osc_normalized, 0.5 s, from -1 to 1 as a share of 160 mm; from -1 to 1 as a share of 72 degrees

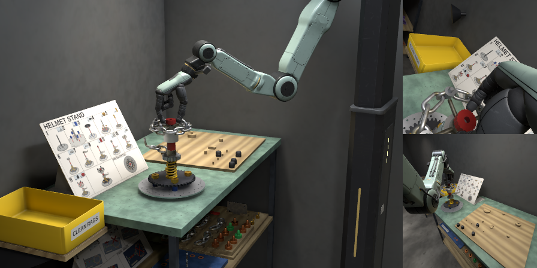R 461 501 263, -3 8 -100, 75 66 3, 22, tips 19 27 149, 20 83 150, 8 54 76, -14 52 68. Camera -607 2163 763, 48 -84 -27, -87 -49 0

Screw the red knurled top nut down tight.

[0.002, 0.008, -0.002, -0.002, -0.007, 0.558, 0.62, 0.000, 0.000, 0.000, -0.006, 0.008, 0.000, 0.000, -0.013, 0.059, 0.003, -0.020, 0.061]
